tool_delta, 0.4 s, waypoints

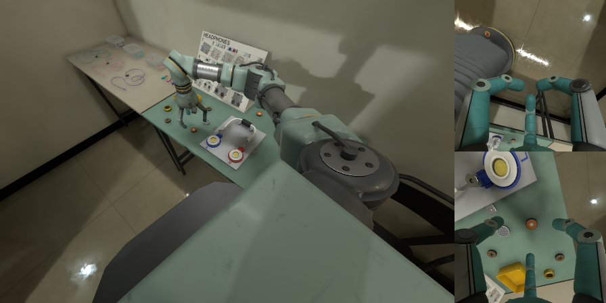R -161 494 520, 1 100 -1, -100 1 4, 88, tips 0 -57 147, 43 25 147, -43 25 147. L -468 384 -97, 0 100 0, -96 0 -28, 22, tips 0 19 133, 17 -10 132, -17 -9 133. Base. Head -41 55. Camera 583, 0 82 57, 100 0 0

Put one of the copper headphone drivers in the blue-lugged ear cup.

R494508500500499500468t500514500i483491500m517491500 L500500500500500500501t500499500i500500500m500500500 B500500500 E501500
